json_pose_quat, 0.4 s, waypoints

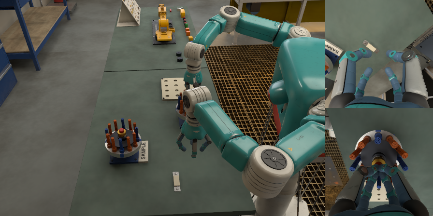R 476 -68 155, 0 1 -100, 84 -54 -1, 2, tips 0 -8 125, 7 0 124, 0 8 125, -7 0 125. L 434 296 186, 0 0 -100, -99 -16 0, 45, tips 0 29 123, 29 0 123, 0 -29 123, -29 0 123. Base. Camera 396 964 890, 16 -77 -62, -98 -19 -2
{"right": {"position": [0.476, -0.068, 0.155], "rotation": [0.006, -0.877, -0.480, -0.001], "gripper": 0.002, "thumb": [0.000, -0.008, 0.125], "index": [0.007, 0.000, 0.124], "middle": [0.000, 0.008, 0.125], "ring": [-0.007, 0.000, 0.125]}, "left": {"position": [0.434, 0.296, 0.186], "rotation": [0.002, -0.762, 0.648, -0.001], "gripper": 0.045, "thumb": [0.000, 0.029, 0.123], "index": [0.029, 0.000, 0.123], "middle": [0.000, -0.029, 0.123], "ring": [-0.029, 0.000, 0.123]}, "base": [0.000, 0.000, 0.000]}

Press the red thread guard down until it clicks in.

{"right": {"position": [0.476, -0.068, 0.143], "rotation": [0.003, -0.877, -0.480, 0.002], "gripper": 0.000, "thumb": [0.000, -0.001, 0.121], "index": [-0.002, 0.000, 0.121], "middle": [0.000, -0.002, 0.120], "ring": [0.002, 0.000, 0.120]}, "left": {"position": [0.435, 0.296, 0.187], "gripper": 0.044, "ring": [-0.028, 0.000, 0.123]}}
